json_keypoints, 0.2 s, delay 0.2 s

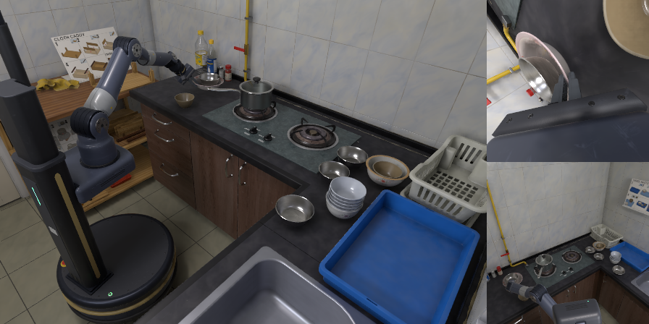R 793 44 81, 60 -27 -75, -68 32 -66, 7. Base. Camera -592 -1088 818, 70 40 -59, 51 -86 2
{"arm": {"points": [720.2, 76.4, 170.8, 801.6, 39.3, 89.8, 783.5, 47.9, 72.1]}, "base": [0.0, 0.0, 0.000]}

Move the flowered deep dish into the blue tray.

{"arm": {"points": [679.7, 9.5, 232.6, 762.3, -19.5, 150.0, 748.3, -14.5, 136.6]}}
